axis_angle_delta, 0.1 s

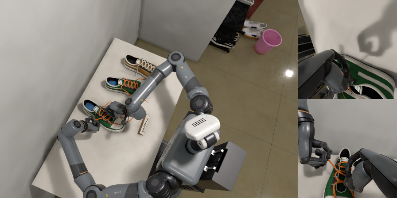R 501 -7 119, 23 39 -89, 95 -28 13, 0, tips 16 40 107, 24 50 108, 6 44 66, -13 42 59. L 565 62 103, 26 -78 -57, 77 -19 61, 0, tips 17 -40 107, 24 -51 109, 6 -45 63, -14 -43 56. Base. Camera 238 274 1452, 8 -35 -93, -86 -50 11

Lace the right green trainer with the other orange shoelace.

right position: -0.6 0.1 0.2; rotation: 0.69 0.19 -0.70 4.4; thumb: 0.1 0.2 -0.1; index: 0.0 -0.2 -0.1; ring: 0.0 0.1 0.0
left position: 0.6 0.1 1.3; rotation: -0.25 -0.75 -0.61 14.9; thumb: 0.1 -0.5 -0.2; index: 0.0 0.3 -0.2; middle: 0.0 0.0 0.1; ring: 0.0 0.0 0.0
base: 0.0 0.0 0.0
